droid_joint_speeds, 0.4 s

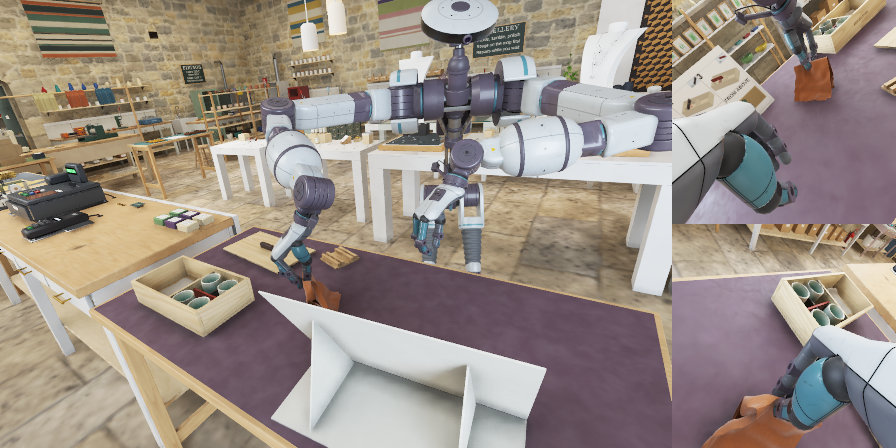R joints 115 57 -114 94 70 -83 123, 726 -439 927, -4 21 -98, 15 -97 -21, 0, tips 20 42 154, 30 61 154, 7 64 155. L joints 102 32 -97 120 47 -61 59, 589 -98 973, 0 -1 -100, -77 64 -1, 26, tips 21 -35 153, 30 -81 155, 6 -81 154. Torso joints 503. Base. Camera 1463 -106 1421, -88 -26 -39, -24 97 -11

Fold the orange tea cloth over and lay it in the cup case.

[-0.14, 0.09, 0.04, -0.31, 0.14, 0.28, -0.36, 1.00, 0.000, 0.000, 0.000, 0.000, 0.000, 0.000, 0.000, 0.000, 0.000, 0.00, 0.00, 0.00, 0.00, 0.00, 0.00, 0.00, 0.78, 0.000, 0.000, 0.000, 0.000, 0.000, 0.000, 0.000, 0.000, 0.000, 0.001, 0.000, 0.000, 0.000]
